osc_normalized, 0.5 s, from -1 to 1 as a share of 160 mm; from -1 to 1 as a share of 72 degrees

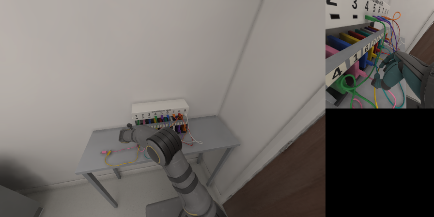R 531 144 936, 49 -1 -87, -2 -100 0, 10, tips 14 23 90, 14 56 92, 6 36 62. Base. Camera 25 142 1543, 79 -17 -59, -21 -98 0

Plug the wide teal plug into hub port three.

[0.029, -0.002, -0.048, 0.000, 0.000, 0.000, 0.75, 0.000, 0.000, 0.000, 0.000, 0.000, 0.000, 0.000, 0.000, 0.000, 0.000, 0.000, 0.000]
